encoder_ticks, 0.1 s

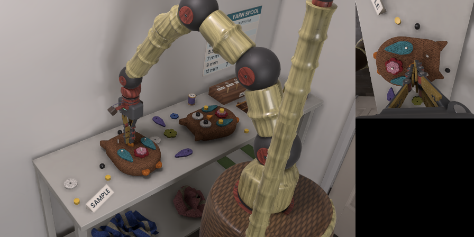R joints 5 28 27 91 0 33 96, 610 -45 88, 0 0 -100, 98 -18 0, 0. Torso joints 249. Base. Camera -203 863 1085, 45 -67 -59, -80 -59 7
2099,2369,2356,3084,2048,2428,3138,0,249,0,0,2048

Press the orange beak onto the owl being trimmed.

2099,2382,2361,3078,2049,2418,3138,0,249,0,0,2048
